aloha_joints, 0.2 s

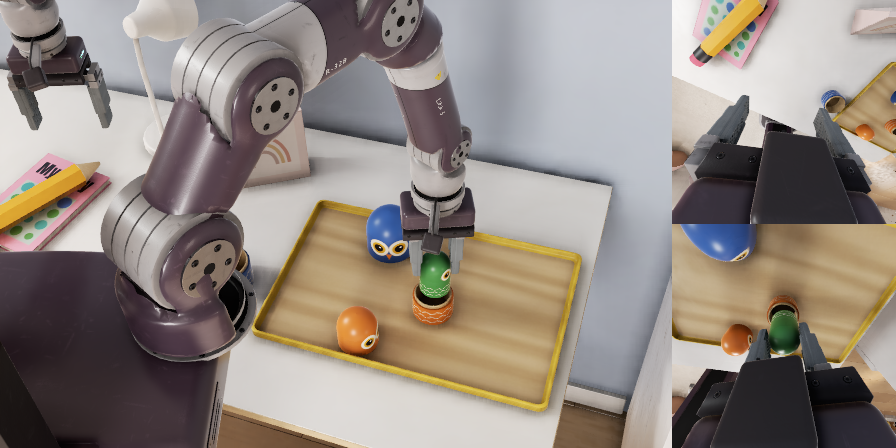R joints 43 40 37 86 0 18 -47, 343 -457 112, -1 1 -100, 7 -100 -1, 43. L joints -16 31 18 88 0 42 15, 489 62 276, 0 0 -100, 0 -100 0, 94. Torso joints 705. Base. Camera -473 -416 1053, 69 8 -72, 4 -100 -7
[-0.272, 0.541, 0.320, 1.540, 0.008, 0.730, 0.266, 1.00, 0.758, 0.698, 0.641, 1.496, -0.001, 0.311, -0.826, 0.45, 0.705, 0.000, 0.000, 0.000]

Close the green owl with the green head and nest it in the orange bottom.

[-0.272, 0.542, 0.320, 1.539, 0.008, 0.730, 0.267, 1.00, 0.756, 0.726, 0.643, 1.477, 0.000, 0.300, -0.823, 0.35, 0.705, 0.000, 0.000, 0.000]
